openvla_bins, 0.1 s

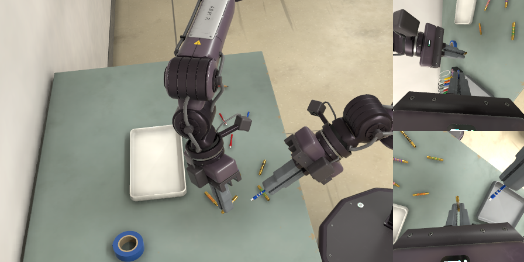R 55 141 1086, 28 81 52, 54 31 -78, 5. L 139 100 1025, -75 58 31, 63 48 61, 3. Camera 955, -7 -72 -69

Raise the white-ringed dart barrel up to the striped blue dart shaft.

128 129 122 132 142 133 0 128 128 128 128 128 128 8
